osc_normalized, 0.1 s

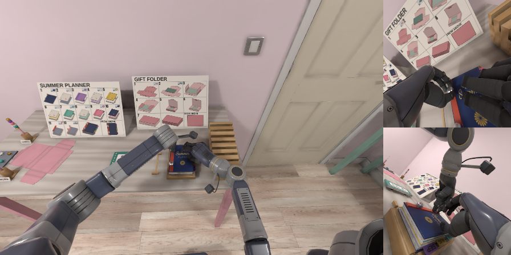R 538 -18 77, 55 55 -63, 45 45 77, 24, tips 15 28 124, 24 66 126, 6 66 125, -10 40 66, -21 39 60. L 579 51 68, -1 1 -100, -99 -10 0, 8, tips 20 -33 123, 24 -59 125, 5 -55 124, -10 -40 62, -21 -39 56. Base. Camera 113 -6 665, 71 -6 -70, -8 -100 0

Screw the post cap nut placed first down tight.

[0.000, 0.000, 0.000, 0.000, 0.000, 0.000, 0.23, 0.000, 0.000, 0.000, 0.000, 0.000, 0.000, 0.000, 0.000, 0.000, 0.000, 0.000, 0.000, 0.000, 0.000, 0.000, 0.000, 0.000, 0.000, -0.001, -0.006, -0.032, 1.00, 0.000, 0.000, 0.000, 0.000, 0.000, 0.000, -0.001, -0.003, 0.006, 0.000, 0.000, -0.008, 0.000, 0.000, 0.000, 0.000, 0.000, 0.000]
